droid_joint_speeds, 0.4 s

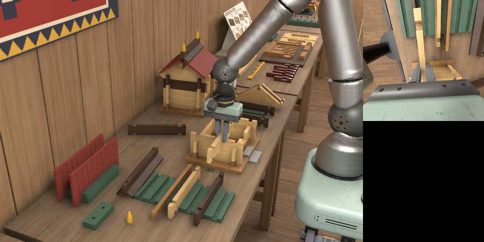R joints 22 14 30 131 -11 37 -73, 399 38 156, 0 1 -100, 100 -1 0, 11. Torso joints 532. Base. Camera 78 1155 787, 34 -83 -45, -92 -38 1

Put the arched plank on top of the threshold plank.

[0.63, -0.09, -0.20, 0.07, 0.13, -0.02, -0.92, 1.00, 0.000, 0.000, 0.000, 0.000]
